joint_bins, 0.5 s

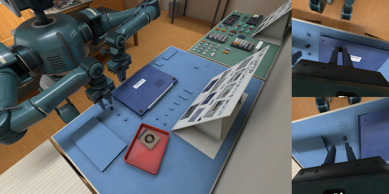R joints 88 22 -81 108 -89 99 -94, 384 -30 65, 0 0 -100, -1 100 0, 30. L joints 109 43 -98 128 104 -85 84, 329 126 79, 0 -1 -100, 0 100 -1, 14. Torso joints 256. Base. Camera 800 -222 594, -44 48 -76, 77 64 -3

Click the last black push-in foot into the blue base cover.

117 118 116 124 113 117 133 70 130 212 124 140 119 107 60 0 128 128 128 128
